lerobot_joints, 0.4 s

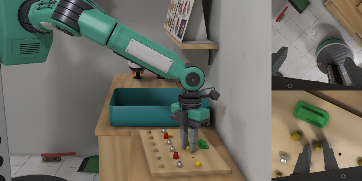R joints 67 99 -99 69 -74 62 -40, 290 -856 29, 0 -1 -100, 10 -100 1, 23. L joints 142 53 -125 94 120 -98 33, 551 371 437, 0 0 -100, 0 -100 0, 110. Torso joints 612. Base. Camera -349 -1546 431, 53 81 -24, 84 -55 0
{"right_j1.pos": 66.9, "right_j2.pos": 99.1, "right_j3.pos": -98.9, "right_j4.pos": 68.5, "right_j5.pos": -74.1, "right_j6.pos": 61.9, "right_j7.pos": -40.2, "right_grip.pos": 20, "left_j1.pos": 142.5, "left_j2.pos": 52.8, "left_j3.pos": -125.0, "left_j4.pos": 93.8, "left_j5.pos": 119.6, "left_j6.pos": -97.8, "left_j7.pos": 33.4, "left_grip.pos": 100, "t1.pos": 611.6, "forward.pos": 0.0, "left.pos": 0.0, "turn_left.pos": 0.0}

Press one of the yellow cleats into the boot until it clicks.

{"right_j1.pos": 67.0, "right_j2.pos": 99.6, "right_j3.pos": -97.9, "right_j4.pos": 69.0, "right_j5.pos": -74.7, "right_j6.pos": 62.9, "right_j7.pos": -39.9, "right_grip.pos": 0, "left_j1.pos": 142.5, "left_j2.pos": 52.9, "left_j3.pos": -125.0, "left_j4.pos": 93.8, "left_j5.pos": 119.6, "left_j6.pos": -97.8, "left_j7.pos": 33.4, "left_grip.pos": 100, "t1.pos": 611.7, "forward.pos": 0.0, "left.pos": 0.0, "turn_left.pos": 0.0}
